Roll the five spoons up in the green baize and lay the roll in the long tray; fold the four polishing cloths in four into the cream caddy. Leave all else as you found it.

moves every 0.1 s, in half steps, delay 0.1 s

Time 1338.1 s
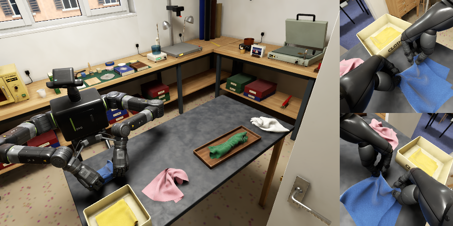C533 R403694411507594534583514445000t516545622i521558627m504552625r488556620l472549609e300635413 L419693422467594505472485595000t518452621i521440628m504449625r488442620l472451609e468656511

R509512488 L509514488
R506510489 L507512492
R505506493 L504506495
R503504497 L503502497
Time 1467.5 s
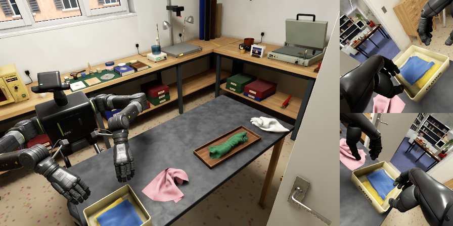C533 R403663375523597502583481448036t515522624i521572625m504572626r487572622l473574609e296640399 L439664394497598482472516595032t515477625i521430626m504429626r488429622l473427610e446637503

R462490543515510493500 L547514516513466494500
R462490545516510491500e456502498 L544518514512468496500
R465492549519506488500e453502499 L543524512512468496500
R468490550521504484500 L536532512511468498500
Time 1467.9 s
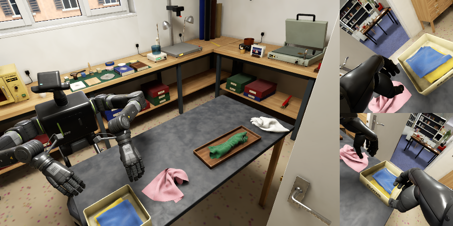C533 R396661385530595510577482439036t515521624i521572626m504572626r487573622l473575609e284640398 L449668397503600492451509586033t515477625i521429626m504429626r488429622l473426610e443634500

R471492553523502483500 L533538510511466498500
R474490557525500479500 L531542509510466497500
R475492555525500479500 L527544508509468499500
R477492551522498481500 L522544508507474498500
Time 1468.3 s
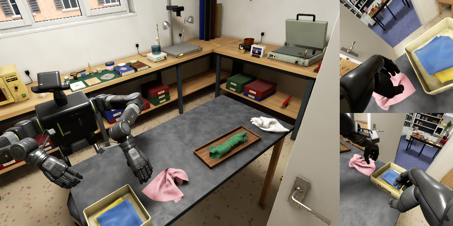C533 R391659396542588524574482435036t515521624i521572625m504572626r487573622l473575609e274644398 L456676399506600500432503573033t515477625i521429626m504429626r488429622l473426610e441636496

R481494544519498484500 L517540506504482500500
R485494535516498487500 L511538506503488499500
R489496528512500492500 L505534504
R491496524509500493500 L501532503502496501500e497512492
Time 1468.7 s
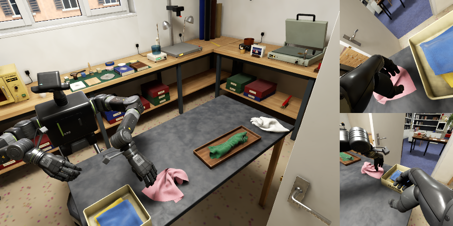C533 R388658403550580534573482434036t515521624i521572626m504572626r487573622l473575609e269647399 L459684400505600504424502565033t515477625i521429626m504429626r488429622l473426610e440639494

R492496522507500492500 L501530503e498508495
R490496520507500492500 L501530503500500500500
R490498520508500495500 L499532504
R492496521507500494500 L499530502
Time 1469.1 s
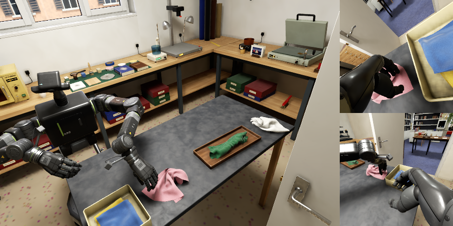C533 R386658407554575538572482432036t515521624i521572626m504572626r487573622l473575609e266649399 L459691400505600505423501564033t515477625i521429626m504429626r488429622l473426610e440641494

R492496521507500494500 L499528502
R494496517507500494500 L499522502
R495498513 L499516504
R496498509 L500510504
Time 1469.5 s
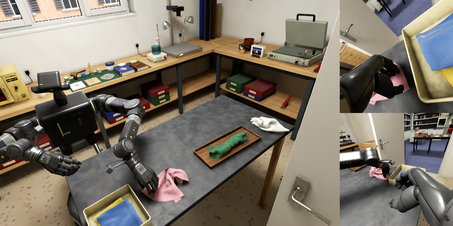C533 R385657411557571541571483432036t515521624i521572626m504572626r487573622l473575609e264650400 L459696400505600505423501564033t515477625i521429626m504429626r488429622l473426610e441644493

R498498506501500498500 L501504503
hold
hold
hold
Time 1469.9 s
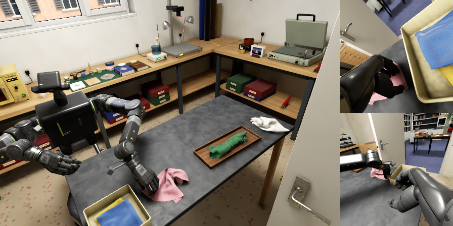C533 R384657412558569542570482431036t515521624i521572625m504572626r487573622l473575609e263650400 L459698400505600505423501564033t515477625i521429626m504429626r488429622l473426610e441645493

L499498502t500499500i500501500m500501500l500501500
L499502504
L500504504
L501506503
hold
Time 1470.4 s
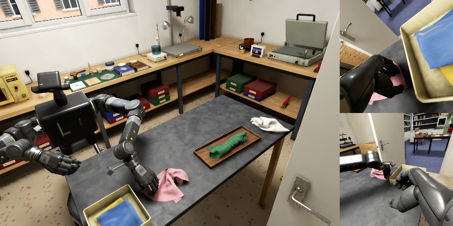C533 R384657412558569542571482431036t515521624i521572625m504572626r487573622l473575609e263650400 L459699400505600505423501564031t515476625i521430626m504430626r488429622l473427610e441645494

L499500502
hold
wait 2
L501500503
L501502503
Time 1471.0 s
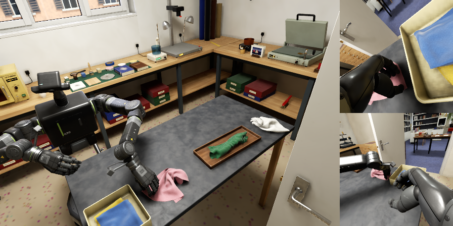C533 R384657412558569542571482431036t515521624i521572626m504572626r487573622l473575609e263650400 L459699400505600505423501564031t515476625i521430626m504430626r488429622l473427610e441645494

L500504504
L499506504
hold
hold
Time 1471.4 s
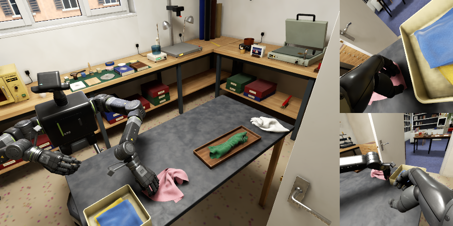C533 R384657412558569542571482431036t515521624i521572626m504572626r487573622l473575609e263650400 L459700400505600504423501564031t515476625i521430626m504430626r488429622l473427610e442646494

R501498503
hold
Lt501501499i499499499
Lt501496500i500504500m500503500r500504500l500502500
Lt500495500i500505500m500505500r500506500l500504500
Lt500496500i500504500m500506500
L499508504t500495500i500506500m500506500r500506500l500505500
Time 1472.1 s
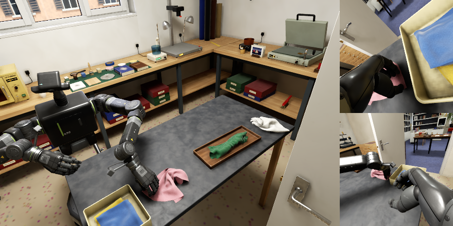C533 R384657412558569542571482431036t515521624i521572625m504572626r487573622l473575609e263650400 L459700400505600504423501564027t515474625i521432626m504432626r488432622l472429610e441646494

Lt501495498i500503499m500502499r500505500l500507500
L499506504t502481494i500510497m500504498r500505500l500507500
Lt504470488i499516495m500507497r500504500l500506499
Lt504470487i499516495m500508497
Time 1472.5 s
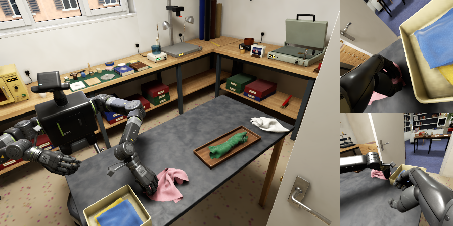C533 R384657412558569542571482431036t515521624i521572625m504572626r487573622l473575609e263650400 L459700400506600504423501564013t515466623i521438624m504437625r488439622l472436610e442646494

L499504504t503481491
Lt503483492m500504499r500502500l500502500
L501506503t502488495i500511497m500502500r500503500l500502500
Lt501494498i500508498m500500501l500503500
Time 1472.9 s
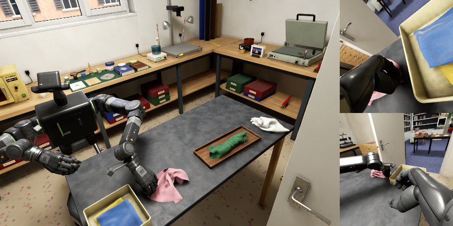C533 R384657412558569542571482431036t515521624i521572625m504572626r487573622l473575609e263650400 L459700400506600504423502564000t516455620i521442624m504444623r488443622l472441609e442646494

Lt501498500i500506499r500503500
Lt500500501i500504499m500499501l500502500
Lt500502501i500502499m500499501
L499508504t500503501i500501500r500501499l500502500
Lt500503501m500499501
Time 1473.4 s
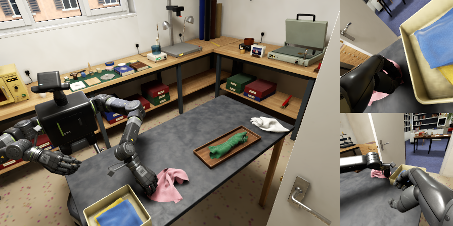C533 R384657412558569542571482431036t515521624i521572625m504572626r487573622l473575609e263650400 L460700400506600504423502564000t515459622i521443624m504443624r488446622l472444609e442646494

Lt500503502i500500501m500499501
Lt500503502i500499501
Lr500501500
Ll500501500
Li500500501r500502500
Lm500501500
hold
Ll500501500
Lr500501500
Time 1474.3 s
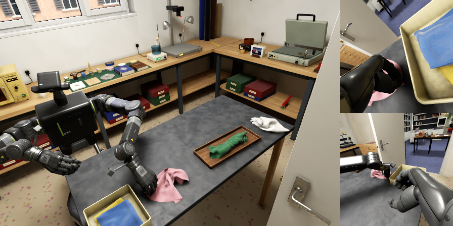C533 R384657412558569542571482431036t515521624i521572626m504572626r487573622l473575609e263650400 L460700400506600504423502564003t515462624i521445625m504443625r488448621l472446609e442646494

L499508504t501492498i500504499m500503500
Lt502481493i500510496m500506498
L499506504t504470485i499516493m500509496l501501500
Lt504469483i499518492m500508496r500501500
Ll500502500
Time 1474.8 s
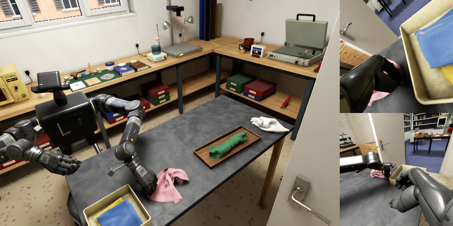C533 R384657412558569542571482431036t515521624i521572626m504572626r487573622l473575609e263650400 L460700400505600504423502564000t515458623i521446625m504447624r488449621l472447609e441646494

Lt505470484
Lm501507497r500501500
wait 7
Lt506470484
L501500503500500500500
L500500504
L500498506
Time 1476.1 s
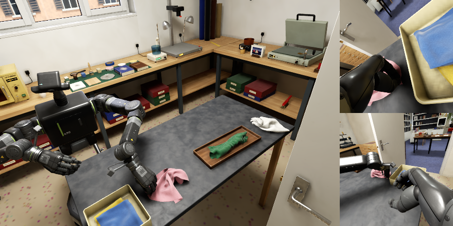C533 R384657412558569542571482431036t515521624i521572626m504572626r487573622l473575609e263650400 L459700400506600504424501564000t513458623i517445625m503447624r488450621l472449609e441646493

L500492506
L500484506
L498478506
L497474507
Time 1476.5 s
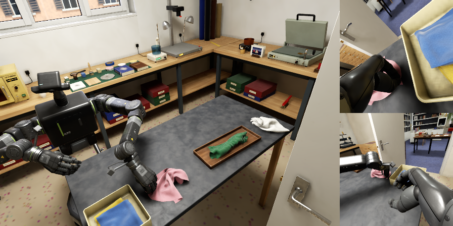C533 R384657412558569542571482431036t515521624i521572626m504572626r487573622l473575609e263650400 L460699400505600504424501564000t513458623i517445625m503447624r488450621l472449609e442645494

L496470509
L497468514499500497500
L496466518
L495466519497500497500
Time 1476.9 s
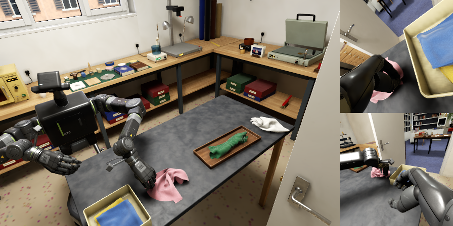C533 R384657412558569542571482431036t515521624i521572625m504572626r487573622l473575609e263650400 L459694402506600504424502564000t513458623i517445625m503447624r488450621l472449609e443643496

L496466518
L496474516499500497500
L498482512
L497490507
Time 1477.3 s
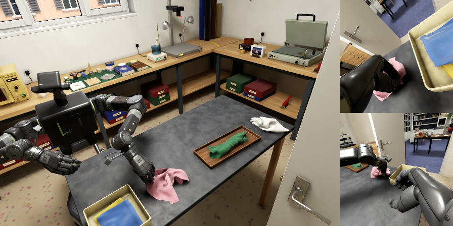C533 R384657412558569542571482431036t515521624i521572625m504572626r487573622l473575609e263650400 L458687405508600503424505564000t513458623i517445625m503447624r488450621l472449609e444640500

hold
hold
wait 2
L500490504498500499500
L499480508497502497500
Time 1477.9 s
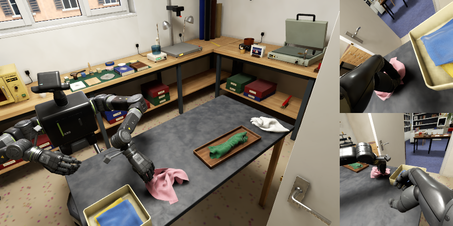C533 R384657412558569542571482431036t515521624i521572626m504572626r487573622l473575609e263650400 L458687405508600503424505564000t513458623i517445625m503447624r488450621l472449609e444639500

L497462514494502493500e504478517
L496446518490504492500e507468528
L494430521489506489500e509468533
L495422526487506489500e510470536
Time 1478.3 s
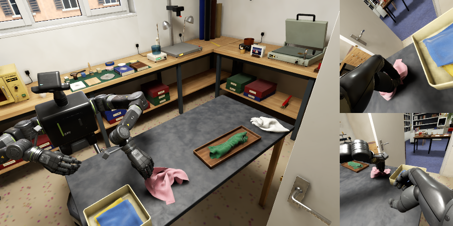C533 R384657412558569542571482431036t515521624i521572625m504572626r487573622l473575609e263650400 L458679407513599498425511566000t513458623i517445625m503447624r488450621l472449609e446634505

L492422527487506489500e509470540
L490416526487506489500
L482416525487508489500
L475416527485508488500
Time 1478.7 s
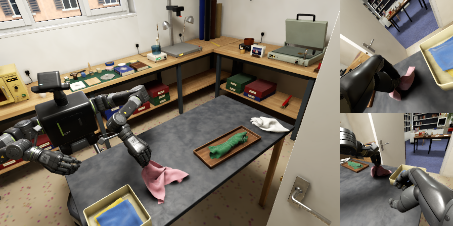C533 R384657412558569542571482431036t515521624i521572625m504572626r487573622l473575609e263650400 L456663412520597488430523567000t513457623i517445625m503447624r488450621l472449609e448628513

L470416527484506485500
L468416529484506485500
L464414527483506487500e496468533
L463414529483508487500e494468532
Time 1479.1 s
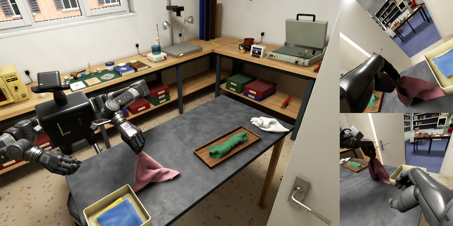C533 R384657412558569542571482431036t515521624i521572625m504572626r487573622l473575609e263650400 L452649416528594478435535567000t513457623i517445625m503447624r488450621l472449609e448624518

L462416528482508487500e496474533
L462420528483508487500e495476526
L459422525483506487500e492476521
L453426523485506490500e489474517
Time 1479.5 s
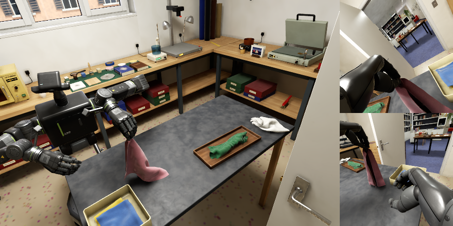C533 R384657412558569542571482431036t515521624i521572626m504572626r487573622l473575609e263650400 L444631421535587464443550565000t513457623i517445625m503447624r488450621l472449609e447617526

L447436521486506491500e487474512
L444438519488506491500
L442442519490506492500
L440442518488506491500
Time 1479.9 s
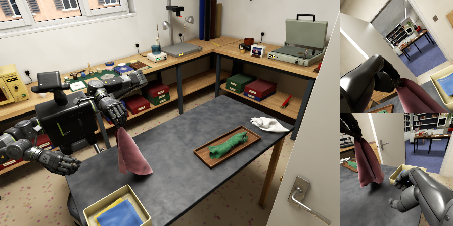C533 R384657412558569542571482431036t515521624i521572626m504572626r487573622l473575609e263650400 L434618425539581455449559562000t513457623i517445625m503447624r488450621l472449609e444612527

L440442518488506491500
L442444519488506491500
L447448516489506494500
L454454515491506495500e482476504
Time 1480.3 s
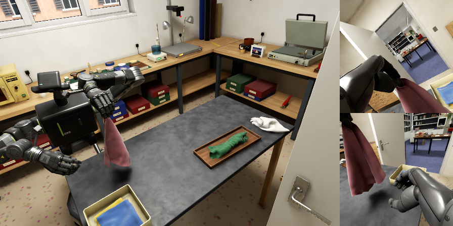C533 R384657412558569542571482431036t515521624i521572626m504572626r487573622l473575609e263650400 L422607428541574447455567559000t513457623i517445625m503447624r488450621l472449609e440607527

L468468511493504495500
L479478509
L491488507
hold
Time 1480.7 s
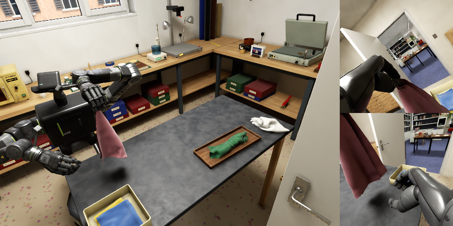C533 R384657412558569542571482431036t515521624i521572626m504572626r487573622l473575609e263651400 L416601429542571444458570558000t513457623i517445625m503447624r488450621l472449609e438604528

L499498502
L499498502498502499500
hold
hold
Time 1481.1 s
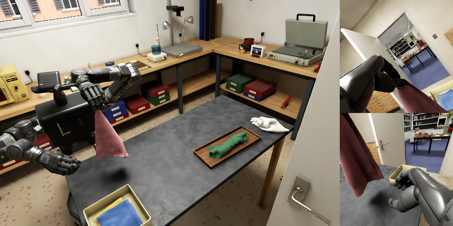C533 R384657412558569542571482431036t515521624i521572626m504572626r487573622l473575609e263651400 L416601429541571443458570558000t513457623i517445625m503447624r488450621l472449609e438604528

hold
B500502500
B500509500
B500521500
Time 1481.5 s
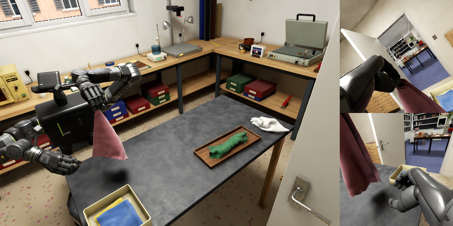C533 R384657412558569542571482431036t515521624i521572625m504572626r487573622l473575609e263650400 L416601429541571443459571558000t513457623i517445625m503447624r488450621l472449609e438604528

B499534500
B499546501
B499554501
B499560501
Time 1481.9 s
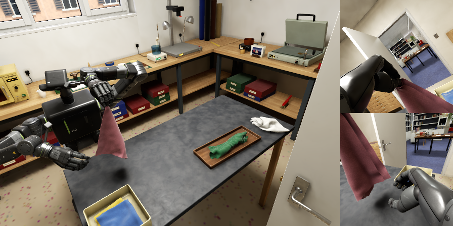C533 R395657420558569542571482431036t515521624i521572626m504572626r487573622l473575609e275650408 L427601437541571443459571558000t513457623i517445625m503447624r488450621l472449609e450605537

B499564500
B500564500
B500561501
B499557501
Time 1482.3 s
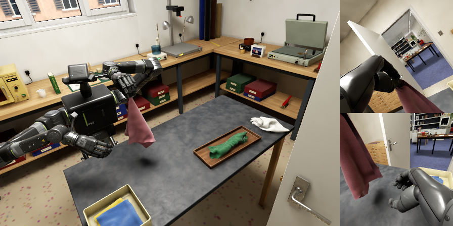C533 R417657436558569542571482431036t515521624i521572625m504572626r487573622l473575609e296650424 L449601454541571443458571557000t513457623i517445625m503447624r488450621l472449609e471604552

B499550501
B499540501
B500530500
B500517500
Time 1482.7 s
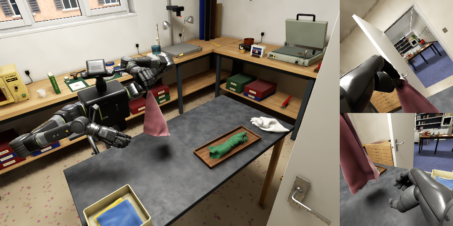C533 R436657450558570542571482432036t515521624i521572625m504572626r487573622l473575609e314650437 L468601468541571443458571557000t513457623i517445625m503447624r488450621l472449609e488604566

hold
hold
hold
L500498504500498500500
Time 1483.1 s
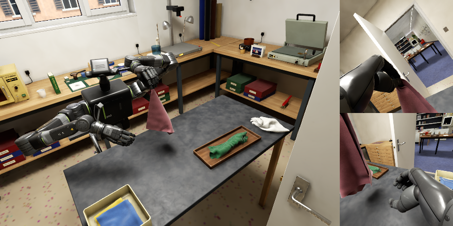C533 R438657451558569543571482432036t515521624i521572626m504572626r487573622l473575609e317651439 L470601469542571443459571557000t513457623i517445625m503447624r488450621l472449609e492604568

hold
L504498506500500500500
hold
hold
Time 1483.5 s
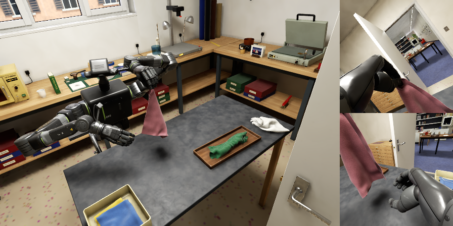C533 R438657452558569543571482432036t515521624i521572626m504572626r487573622l473575609e317650439 L470601469542571443458570557000t513457623i517445625m503447624r488450621l472449609e492604568

hold
hold
hold
hold
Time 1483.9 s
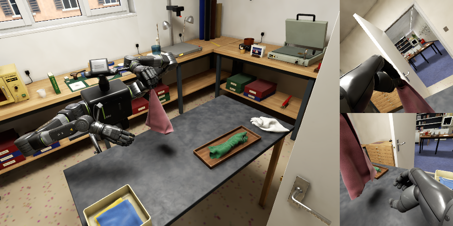C533 R438657452558569543571482432036t515521624i521572626m504572626r487573622l473575609e317650439 L470601469542571443458570557000t513457623i517445625m503447624r488450621l472449609e492604568

hold
hold
hold
hold
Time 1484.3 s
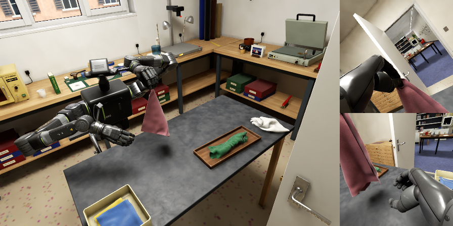C533 R438657452558569543571482432036t515521624i521572626m504572626r487573622l473575609e317651439 L470601469542571443458570557000t513457623i517445625m503447624r488450621l472449609e492604568

hold
hold
hold
hold
